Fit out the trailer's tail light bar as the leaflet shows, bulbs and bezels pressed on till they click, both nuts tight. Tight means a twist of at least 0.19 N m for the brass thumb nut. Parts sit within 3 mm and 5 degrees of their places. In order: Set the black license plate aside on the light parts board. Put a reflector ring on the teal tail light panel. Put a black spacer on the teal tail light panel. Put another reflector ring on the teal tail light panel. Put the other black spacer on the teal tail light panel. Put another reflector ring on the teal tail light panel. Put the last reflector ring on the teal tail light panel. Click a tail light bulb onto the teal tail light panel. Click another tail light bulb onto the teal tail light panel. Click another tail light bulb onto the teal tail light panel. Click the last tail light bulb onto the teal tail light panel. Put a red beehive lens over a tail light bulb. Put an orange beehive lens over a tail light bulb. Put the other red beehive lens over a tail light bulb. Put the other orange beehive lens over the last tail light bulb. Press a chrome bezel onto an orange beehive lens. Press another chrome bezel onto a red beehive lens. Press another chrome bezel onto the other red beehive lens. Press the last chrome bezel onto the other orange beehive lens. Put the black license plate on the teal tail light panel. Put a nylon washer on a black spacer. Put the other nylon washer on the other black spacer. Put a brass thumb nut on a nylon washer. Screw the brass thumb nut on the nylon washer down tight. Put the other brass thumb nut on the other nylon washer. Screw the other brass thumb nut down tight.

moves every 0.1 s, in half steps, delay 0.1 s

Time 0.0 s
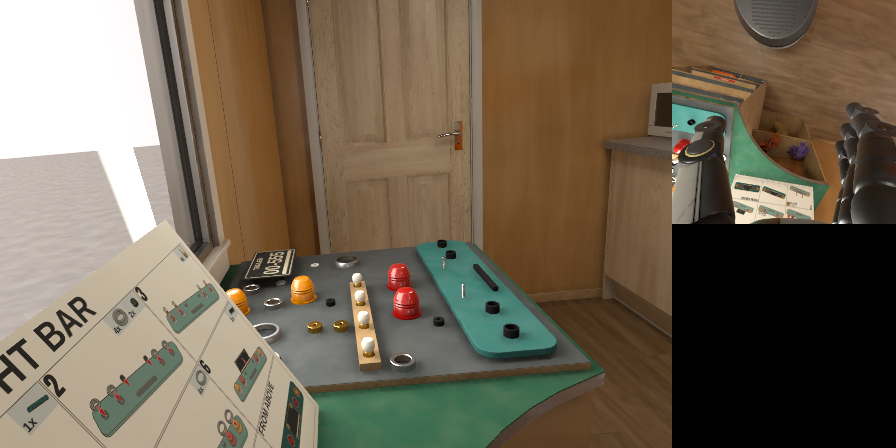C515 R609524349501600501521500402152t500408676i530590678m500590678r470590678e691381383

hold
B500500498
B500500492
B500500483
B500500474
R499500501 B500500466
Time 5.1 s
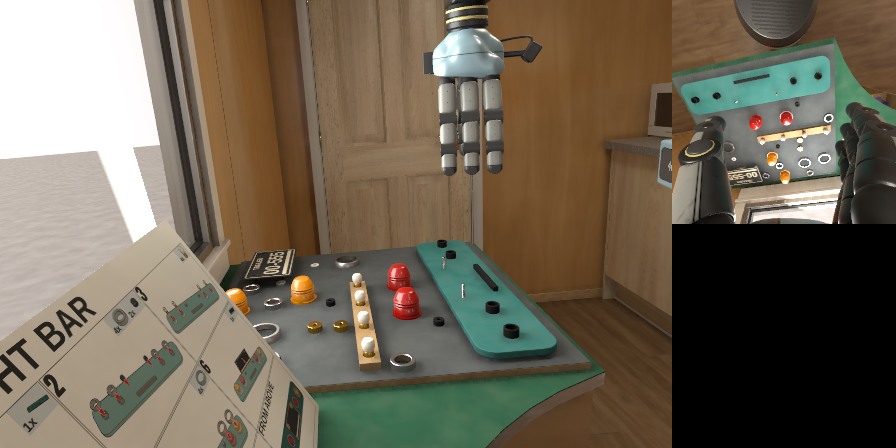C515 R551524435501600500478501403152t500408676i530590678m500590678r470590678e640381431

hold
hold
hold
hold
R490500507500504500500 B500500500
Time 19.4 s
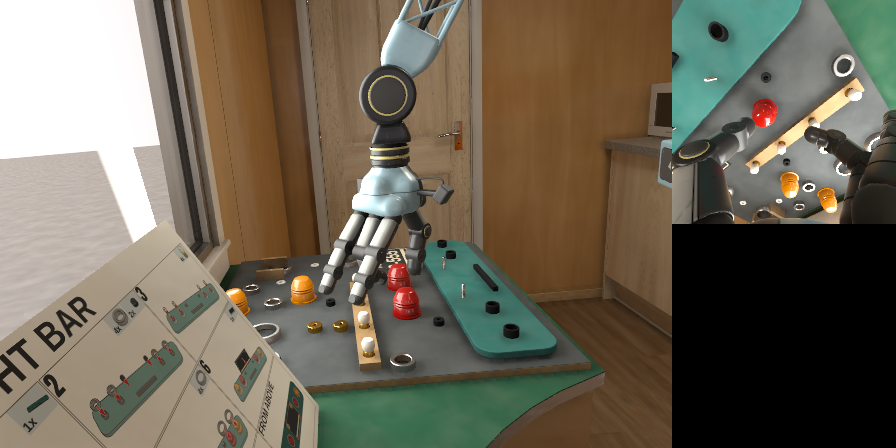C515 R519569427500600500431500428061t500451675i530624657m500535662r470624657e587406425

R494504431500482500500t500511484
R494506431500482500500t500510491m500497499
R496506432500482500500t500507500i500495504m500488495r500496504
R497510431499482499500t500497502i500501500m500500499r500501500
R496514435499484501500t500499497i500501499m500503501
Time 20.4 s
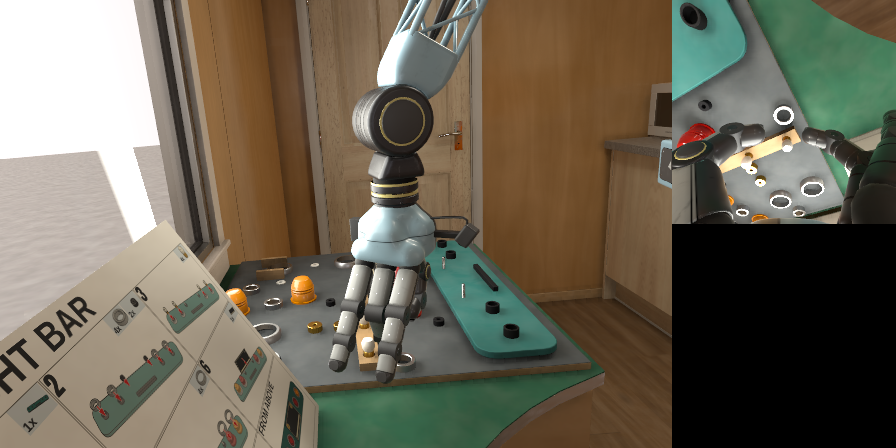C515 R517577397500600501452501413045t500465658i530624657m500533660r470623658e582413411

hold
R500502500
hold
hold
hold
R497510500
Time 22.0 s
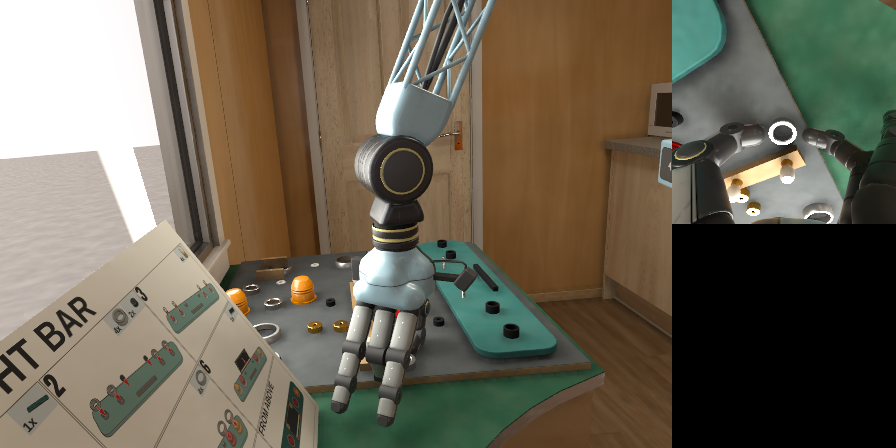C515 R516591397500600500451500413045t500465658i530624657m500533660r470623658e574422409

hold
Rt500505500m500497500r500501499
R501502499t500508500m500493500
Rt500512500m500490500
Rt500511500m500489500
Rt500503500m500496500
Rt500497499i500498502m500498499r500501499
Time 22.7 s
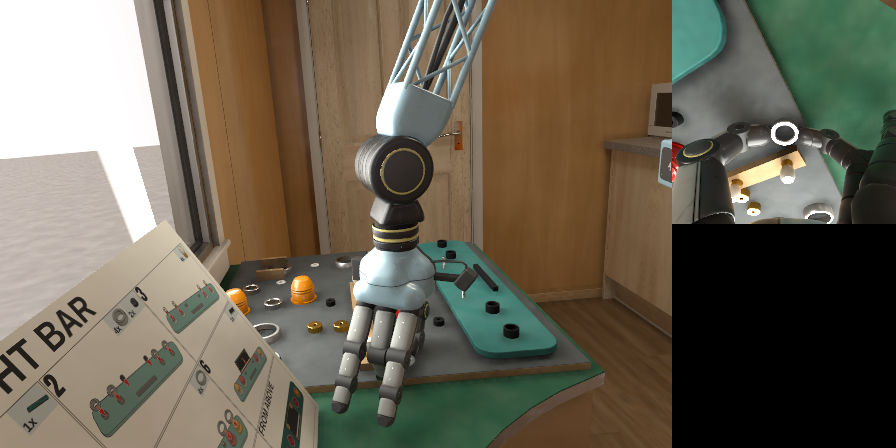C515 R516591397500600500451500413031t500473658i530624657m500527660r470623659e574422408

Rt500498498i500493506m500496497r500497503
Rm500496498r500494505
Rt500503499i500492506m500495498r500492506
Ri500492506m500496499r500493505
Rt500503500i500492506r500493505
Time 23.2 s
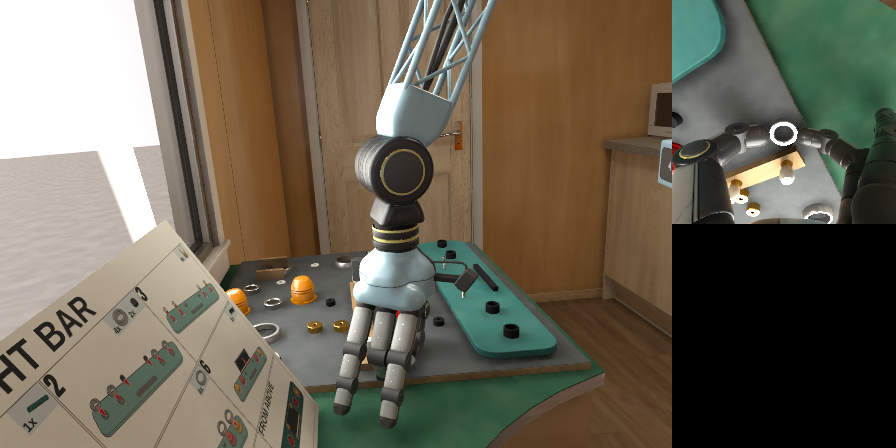C515 R516591397500600500452500413032t500471657i530618663m500526659r470617664e574422408

Ri500492505m500496499r500493505
Ri500492505r500493505
Ri500492505r500495503
Ri500493504r500498501
hold
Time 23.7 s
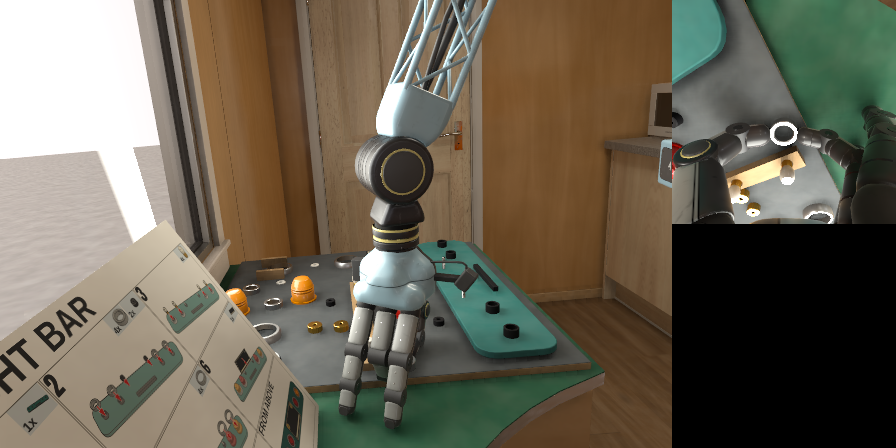C515 R516591397500600500452500413031t500471657i530606671m500526659r470607671e574422408

Rr500498501
R501498501
R501492501
R501482501i500498501m500495499r500497501
R501468501
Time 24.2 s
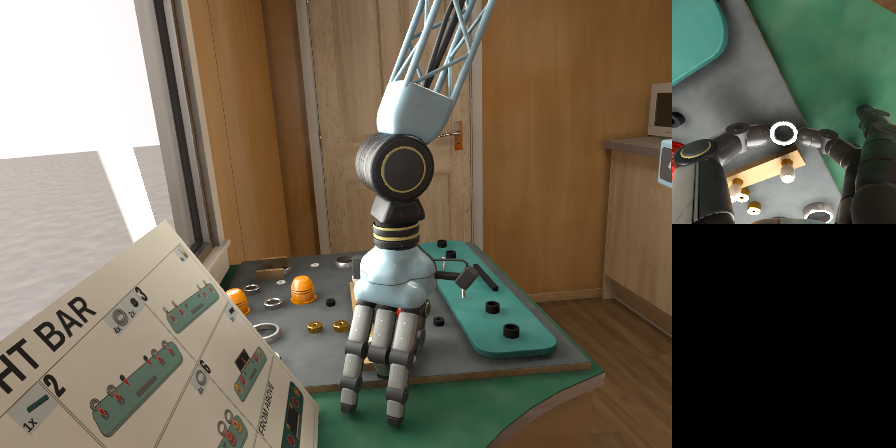C515 R516590397500600500452500413031t500471657i530601673m500526659r470604672e574421409

R514460503
R538456508t500503499r500498501
R562464513
R580474517
R589484517
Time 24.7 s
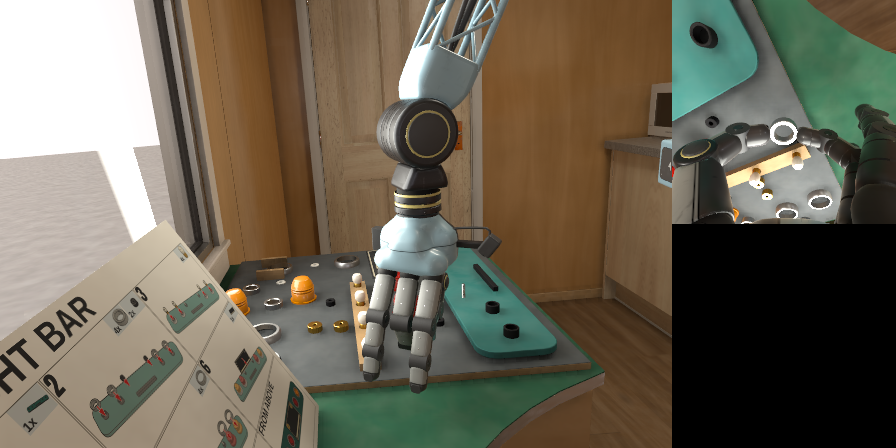C515 R526581399499600500452500413031t500471658i530600674m500525660r470600673e583412411

R593490519
R593496519
R592500520
R583500517
R566500514
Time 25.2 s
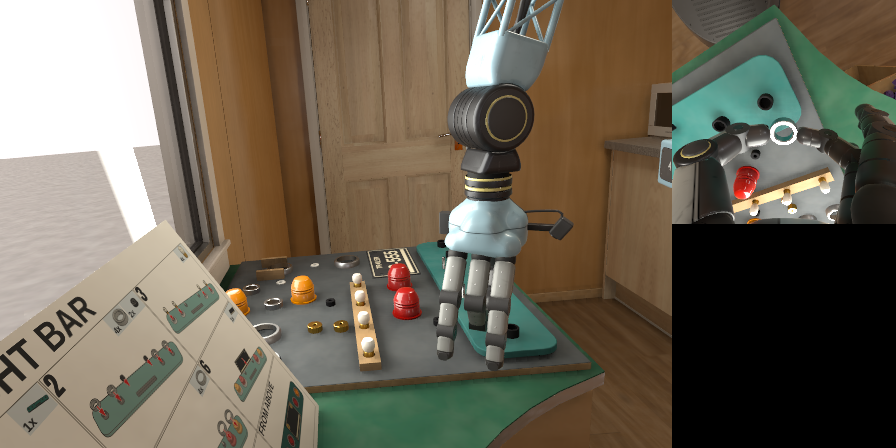C515 R550579404499600500452500413031t500471658i530600674m500525660r470600674e593403413

R545504509
R518510505
R504512501
R500508500
hold
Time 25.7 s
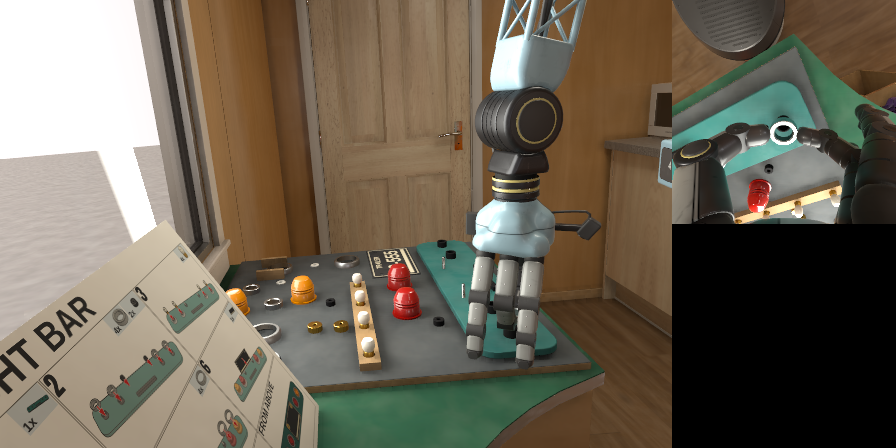C515 R558581406500600500452500413031t500471658i530600674m500525660r470600674e595402414

hold
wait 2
R497506503
R496512504
R497518503
R499522501
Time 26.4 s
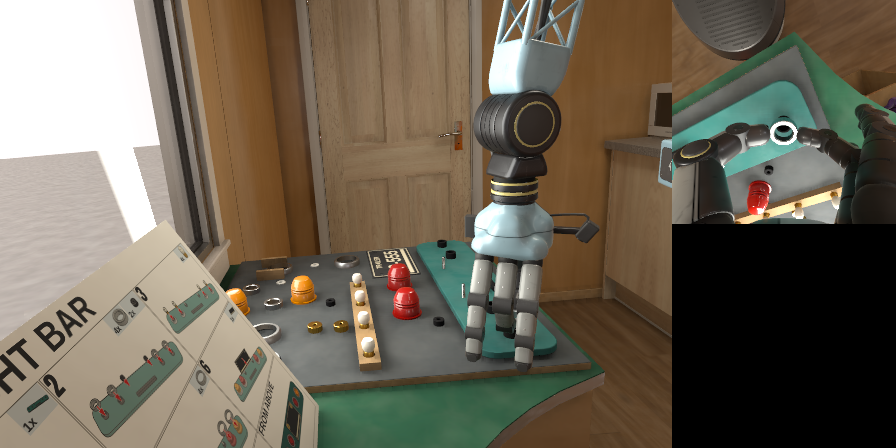C515 R557582406500600500452500413031t500471658i530600674m500525660r470600674e594403414

R500522500
R500520500
R500514500
R500506500
R500502500
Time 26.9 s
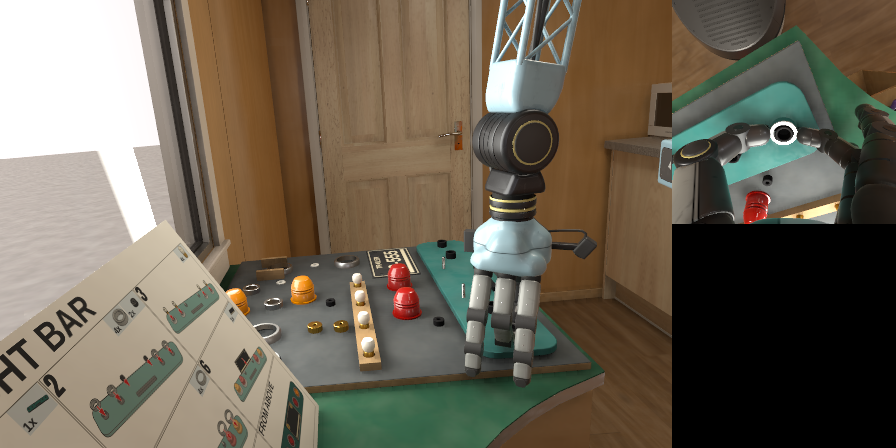C515 R557587406500600500452500413031t500471658i530600674m500525660r470600674e589407413

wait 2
Rt500502500m500496499
Rt500501500m500499500
Rt500499500m500501500
hold
Rt500499500m500501500
Rt500498500m500501500
Rt500496500m500504500
Rt500493501i500508495m500507500r500508496
Rt500493501i500515491m500507500r500515491
Rt500494501i500516490m500506501r500516490
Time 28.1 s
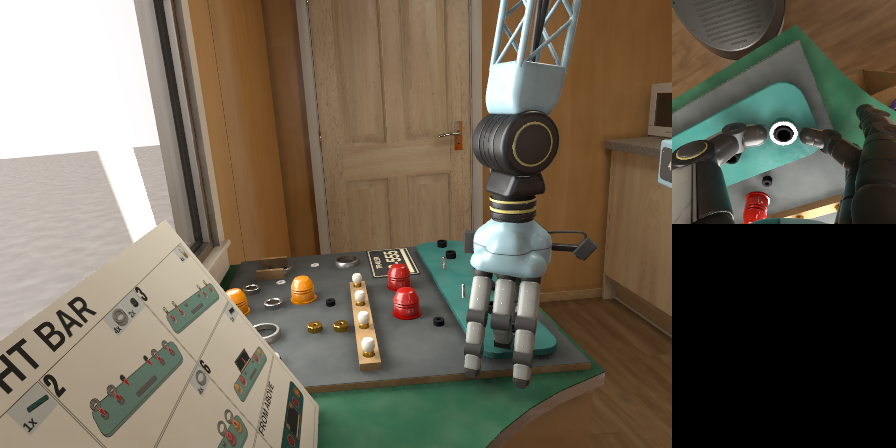C515 R557587406500600500452500413041t500466657i530603672m500531660r470604672e589407413

Ri500514491m500504501r500515489
Rt500500501i500512491m500500501r500512490
Rt500503501i500506495m500494499r500506495
Rt500508499i500499501m500487496r500496503
Rt500511496i500493506m500482493r500492506
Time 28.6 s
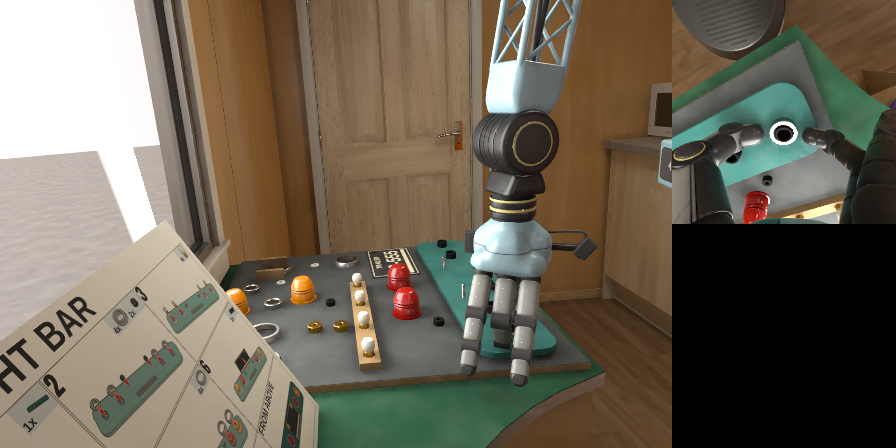C515 R557587406500600500452500413043t500464658i530622660m500531659r470623658e589407413

R500500500t500499500i500505496m500504501r500503498
R500496500t500496501i500505495m500509503
R501488501t500495502i500505496m500511504
R499480501i500505496m500505502
R493468507500494500500t500499500m500501500r500502498
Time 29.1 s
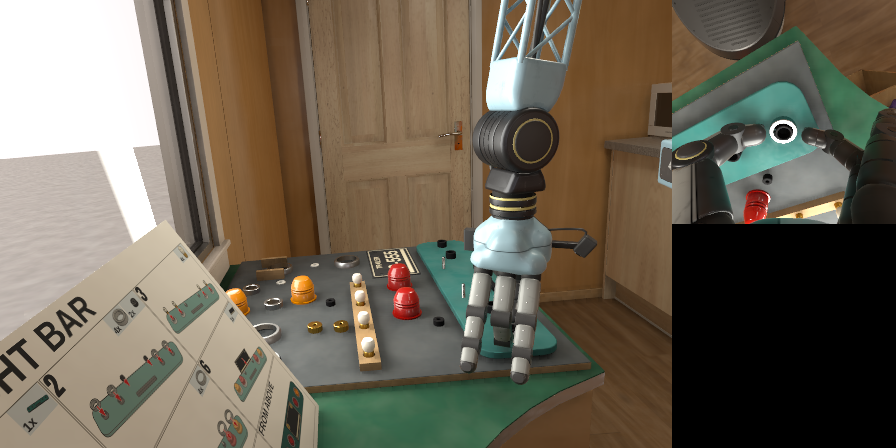C515 R557586406500600500452500413045t500465658i530621660m500533660r470623658e590406413

R484458515500488500500t500499500i500502498m500498500r500502498
R463460533500478500500t500503500m500494500e519482534
R442470550500470500500t500506500m500495500
R429484562500466500500t500508500m500494500r500502498
R427492568500466500500m500495500
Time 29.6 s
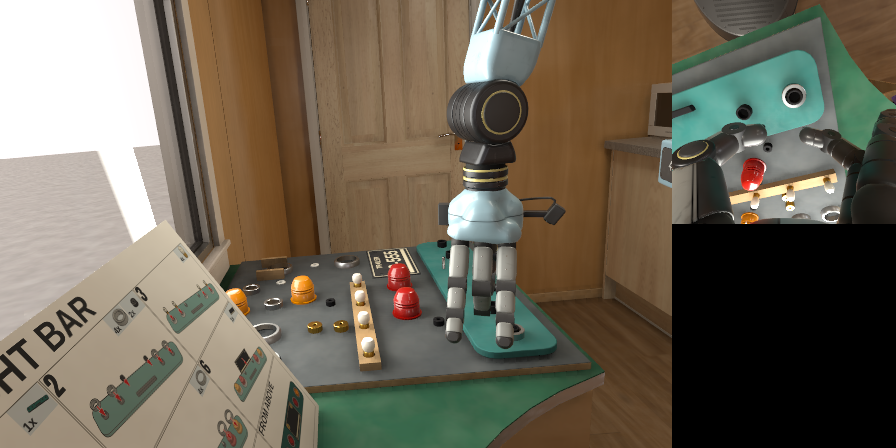C515 R548577414500600500468500405038t500468658i530622659m500529660r470623659e594401421

R437496558500476500500
R451500544500486500500t500502498i500502498m500494497r500501499
R473506524t500499500i500503497m500499500r500503497
R489512508t500499500m500499500r500503497
R500512500t500504498i500501499m500493497r500501499
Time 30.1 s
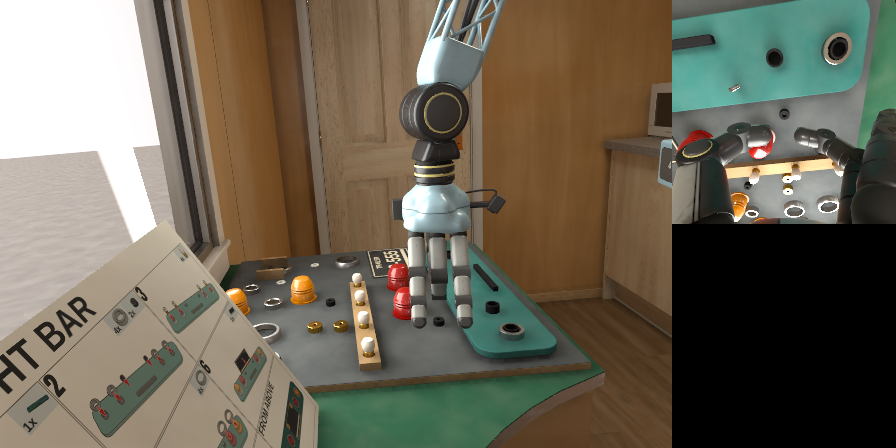C515 R535577426500600500484500401027t500472658i530621660m500523659r470621660e589405433

Rt500501500i500505496m500501500r500504496
hold
Ri500504497m500505502
Rr500503497
hold
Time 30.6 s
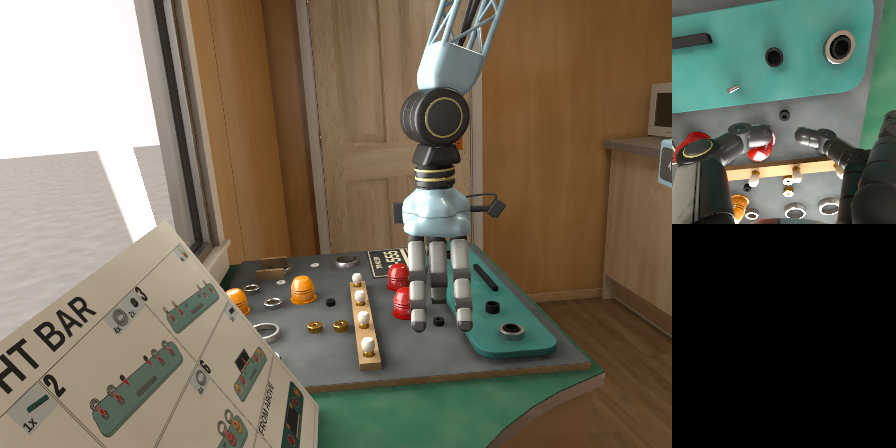C515 R535578425500600500484500401027t500473658i530626656m500524660r470621660e588406433

hold
R499510499r500503497
R499524496
R499540496r500503497
R499546499r500503497
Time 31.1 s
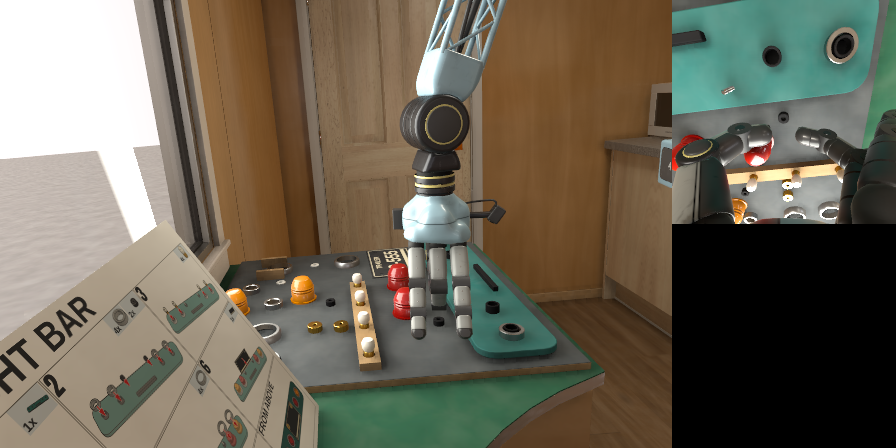C515 R535582425500600500484500401028t500473658i530624658m500524660r470619662e586407432

R500544500r500503497
R500536500t500502500m500499500r500507494
R500522500t500505500m500495500
R500512500
Rt500504500m500495500r500503497
